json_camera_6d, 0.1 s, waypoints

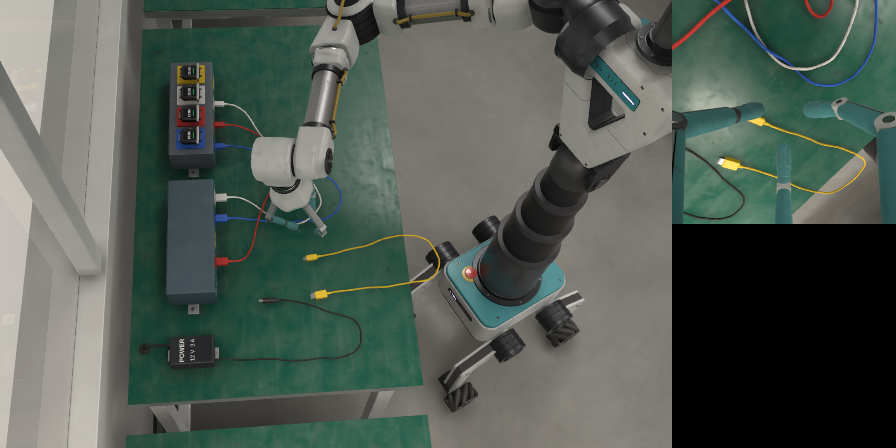R -60 -5 1625, 17 38 91, 95 -30 -6, 45, tips 0 -29 199, 25 14 199, -25 14 199. Base. Camera 1544, 6 -45 -89
{"arm": {"position": [-0.060, -0.005, 1.625], "rotation": [-0.247, -0.876, 0.414, 0.954, -0.296, -0.056], "gripper": 0.045, "thumb": [0.000, -0.029, 0.199], "index": [0.025, 0.014, 0.199], "middle": [-0.025, 0.014, 0.199]}, "base": [0.000, 0.000, 0.000]}

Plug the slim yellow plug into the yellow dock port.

{"arm": {"position": [-0.046, 0.033, 1.632], "rotation": [-0.223, -0.882, 0.416, 0.970, -0.244, 0.004], "gripper": 0.045, "thumb": [0.000, -0.029, 0.199], "index": [0.025, 0.014, 0.199], "middle": [-0.025, 0.014, 0.199]}, "base": [0.000, 0.000, 0.000]}
